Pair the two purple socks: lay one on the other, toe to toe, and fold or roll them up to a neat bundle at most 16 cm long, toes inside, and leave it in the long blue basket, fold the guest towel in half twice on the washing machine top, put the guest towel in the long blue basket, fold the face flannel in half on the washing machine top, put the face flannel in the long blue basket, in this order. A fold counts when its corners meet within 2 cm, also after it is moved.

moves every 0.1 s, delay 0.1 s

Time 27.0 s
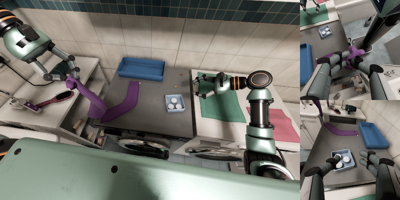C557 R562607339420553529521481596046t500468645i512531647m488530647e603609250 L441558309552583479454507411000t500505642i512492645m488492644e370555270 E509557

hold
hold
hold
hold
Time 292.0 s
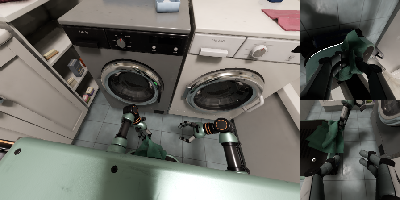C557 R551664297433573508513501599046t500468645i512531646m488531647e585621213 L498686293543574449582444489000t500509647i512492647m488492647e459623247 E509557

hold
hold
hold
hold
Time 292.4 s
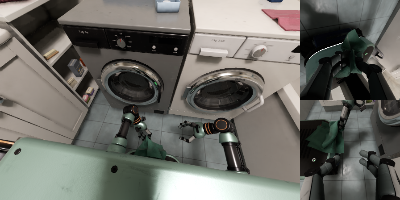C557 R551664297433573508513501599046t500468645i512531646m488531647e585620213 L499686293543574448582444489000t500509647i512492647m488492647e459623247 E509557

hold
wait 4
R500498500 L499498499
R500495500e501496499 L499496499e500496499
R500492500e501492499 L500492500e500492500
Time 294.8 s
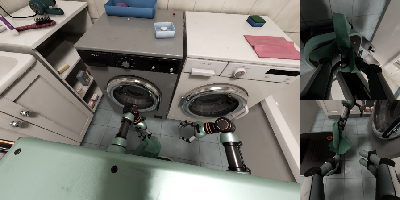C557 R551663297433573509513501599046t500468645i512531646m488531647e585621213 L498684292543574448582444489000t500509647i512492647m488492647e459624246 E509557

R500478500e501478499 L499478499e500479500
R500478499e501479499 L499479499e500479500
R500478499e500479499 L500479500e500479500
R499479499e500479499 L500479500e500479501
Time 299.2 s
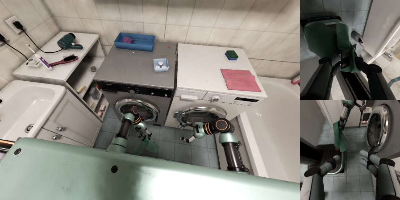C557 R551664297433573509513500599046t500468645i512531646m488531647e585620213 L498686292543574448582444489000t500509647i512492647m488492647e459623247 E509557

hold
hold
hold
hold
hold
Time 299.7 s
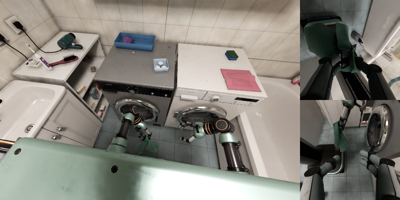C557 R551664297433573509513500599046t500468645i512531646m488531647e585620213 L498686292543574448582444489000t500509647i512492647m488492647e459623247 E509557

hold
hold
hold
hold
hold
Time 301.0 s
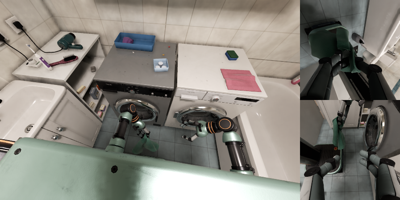C557 R555662300432572511514498599046t500468645i512531646m488531647e589619214 L495681296544577454577441476000t500508646i512492647m488492647e458624245 E509557

R517490509503500501500 L488477513515509491500
R517489510503500501500 L487477513515509491500
R515490510503500501500 L488477513514509492500
R515490509503500501500t500496500i500504500m500505500 L488476513515510491500
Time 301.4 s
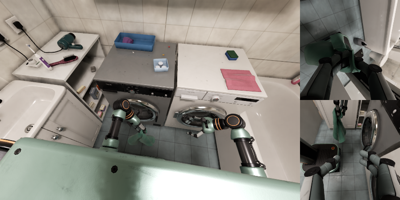C557 R562658304431571514514494599046t500468645i512531646m488531647e597616216 L491671302549580465565440453000t500508646i512491647m488492647e452624243 E509557

R513491509503500501500t500493500i500507500m500507500 L491475513515510491500
R510491509503500501500 L493474512515510491500
R507491508502500502500t500496500 L496472512515510491500
R504491507502500502500 L498471512515509491500
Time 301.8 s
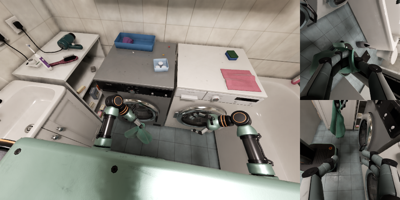C557 R568655309429569517514490599058t500462645i512537646m488537647e603613219 L487661308554580476549446431000t500508646i512491648m488492647e445625244 E509557

R501493507503500502500 L501470512515509491500
R498493507503500503500 L503468512515509491500
R495493507502500503500 L506466511515510491500
R494493506502499503500 L507465511515510491500
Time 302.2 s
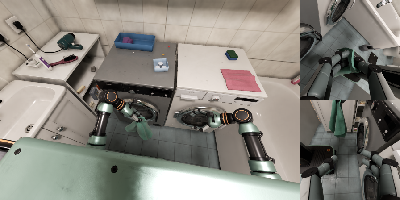C557 R568652312427565519514488598060t500461645i512538646m488538647e604613221 L488648313562577486532459415000t500507646i512491648m488492647e440625246 E509557

R493493506502499503500 L508465511515510491500
R493493506503499503500 L508465511515509491500
R493493506503500503500 L508465511514509491500
R493493506502500503500 L507465511515509491500
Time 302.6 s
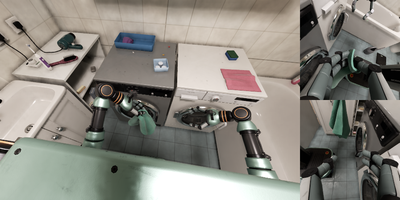C557 R565649315424561520514485598060t500461645i512538646m488538647e602614224 L492633319570571493515476404000t500507646i512491648m488492647e438624251 E509557

R493494506502500503500 L507466511515510491500
R493494506502499503500 L508466511515510491500t500471482
R493493506502499503500 L508466511515509491500
R494493506503500503500 L508466511515509491500
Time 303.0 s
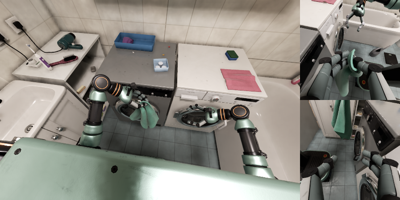C557 R562646318421557521514483598060t500461645i512538646m488538647e600615226 L496618324578563497499497400000t500507646i512491648m488492647e436623258 E509557

R494494506503500503500 L507465511515509491500
R494494505502499503500 L507468510514509492500
R495495503 L504479507509506495500
hold
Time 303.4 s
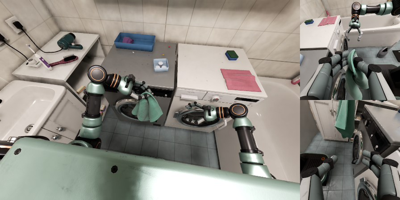C557 R560644320418553522514480597060t500461645i512538646m488538647e599616228 L499604329584554499487519403000t500506646i512492648m488492647e435621267 E509557

L500499499
hold
hold
hold
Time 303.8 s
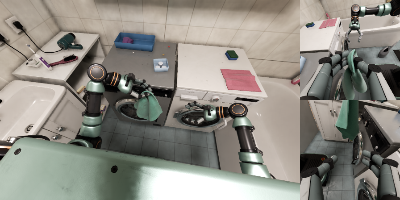C557 R560644321418553522514480597060t500461645i512538646m488538647e598616229 L499604329584554499486520403000t500506646i512492648m488492647e435620268 E509557

hold
hold
hold
hold
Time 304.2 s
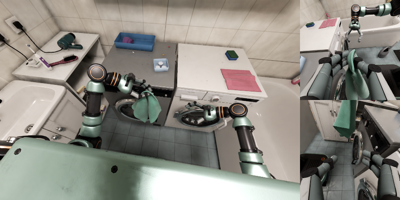C557 R560644320418553522514480597060t500461645i512538646m488538647e598616228 L499604329584554499486520403000t500506646i512492648m488492647e435620268 E509557

R500497499 L499497499
R500492499e500493500 L499492499e499493500
R499486499e499486500 L499486499e499486499
R499481499e499480500 L500480499e500480499
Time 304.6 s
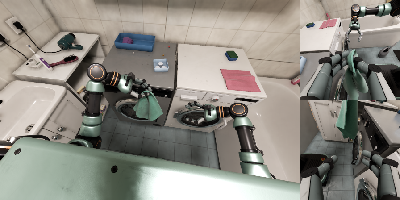C557 R560644320418553522514480597060t500461645i512538646m488538647e598617228 L499603329585553499486520403000t500506646i512492648m488492647e435621268 E509557

R499477499e500479500 L499476498e500478501
R500472499e502478501 L499472499e500477504
R500474500e502478501 L500475499e500478503
R500476500e500479501 L500477499e500479501
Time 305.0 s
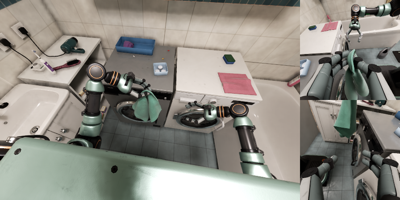C557 R560642320418553522514480597060t500461645i512538646m488538647e599617228 L499602329584554499486520403000t500506646i512492648m488492647e435621269 E509557

R499477499e500479500 L500477499e500478500
R499478499e500479500 L499477499e500479501
R499480499e499480500 L499479499e500480500
R500479499e500480500 L499479499e500480500
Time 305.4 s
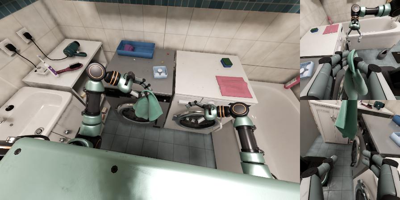C557 R560642321418553522514480597060t500461645i512538646m488538647e599617228 L499602329584554499486520403000t500506646i512492648m488492647e435621269 E509557

R500479499e500479500 L500479499e500479499
R500479499e499479500 L500479499e500479499
R499479499e499479500 L500479499e500479500
R499477499e500479500 L499477499e500479501
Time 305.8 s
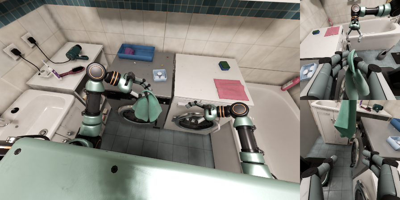C557 R560642320418553522514480597060t500461645i512538646m488538647e599617228 L499602329584553499486520403000t500506646i512492648m488492647e435621269 E509557

R499478499e500479500 L499478499e500479500
R500478499e499479500 L499478499e500479500
R500479499e499479500 L500479499e500479500
R500477499e500479500 L500477499e500478500
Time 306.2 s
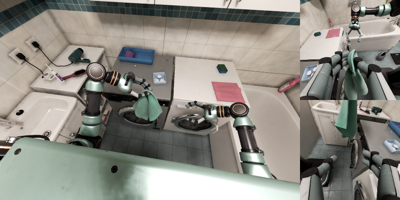C557 R560642320418553522514480597060t500461645i512538646m488538647e599617228 L499602329584554499486520403000t500506646i512492648m488492647e435621269 E509557

R499480499e499480500 L499480499e500479499
R499484499e497481501 L499484499e499480496
R499490499e497487501 L499490499e500487496
hold
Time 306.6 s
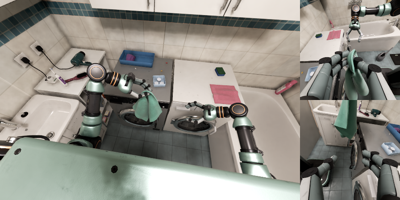C557 R560644320418553522514480597060t500461645i512538646m488538647e598617228 L499604329584553499486520403000t500506646i512492648m488492647e435621268 E509557

hold
hold
hold
hold
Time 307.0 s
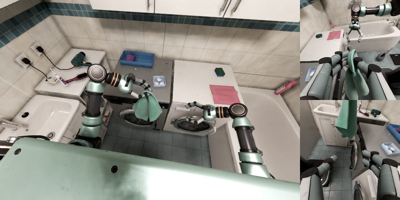C557 R560644320418553522514480597060t500461645i512538646m488538647e598616228 L499604329584553499486520403000t500506646i512492648m488492647e435620268 E509557

hold
hold
hold
hold
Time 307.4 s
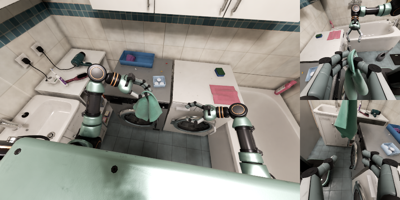C557 R560644320418553522514480597060t500461645i512538646m488538647e598616228 L499604329584553499486520403000t500506646i512492648m488492647e435620268 E509557

hold
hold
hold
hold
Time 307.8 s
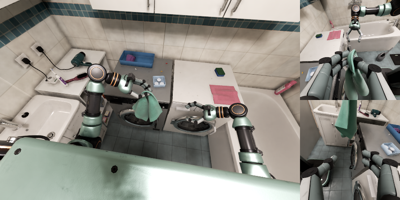C557 R560644320418553522514480597060t500461645i512538646m488538647e598616228 L499604329584553499486520403000t500506646i512492648m488492647e435620268 E509557

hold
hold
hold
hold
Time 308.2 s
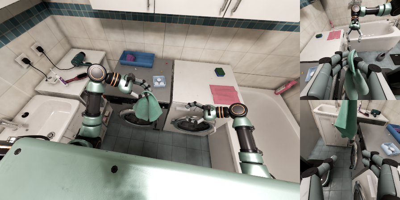C557 R560644320418553522514480597060t500461645i512538646m488538647e598616228 L499604329584554499486520403000t500506646i512492648m488492647e435620268 E509557

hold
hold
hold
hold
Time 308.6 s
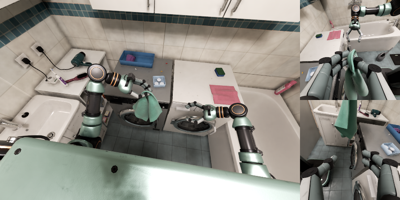C557 R560644320418553522514480597060t500461645i512538646m488538647e598616228 L499604329584554499486520403000t500506646i512492648m488492647e435620268 E509557

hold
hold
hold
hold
